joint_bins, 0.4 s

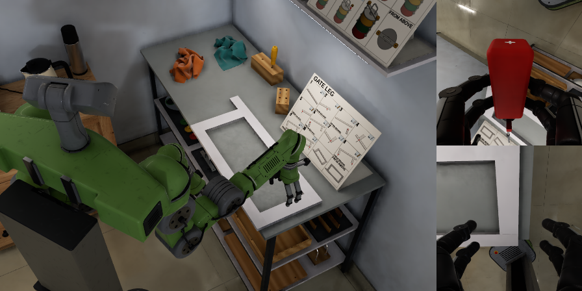R joints 18 9 76 13 42 -121 148, 559 -358 154, 0 0 -100, -57 -82 0, 94, tips 18 -55 147, 18 55 146, -18 55 147, -18 -55 147. L joints -35 -33 75 62 53 -99 -38, 386 -136 131, 7 -51 -86, 28 83 -48, 34, tips 18 25 145, 18 -26 144, -18 -25 144, -18 25 145. Torso joints 740. Base. Camera -426 -636 1463, 60 33 -73, 48 -88 -1

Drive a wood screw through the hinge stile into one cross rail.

128 129 127 128 128 128 128 191 128 128 128 128 128 128 128 128 128 128 128 128 90 93 128 160 106 128 113 39 128 128 128 128 128 128 128 128 128 128 128 128 128 128 128 128
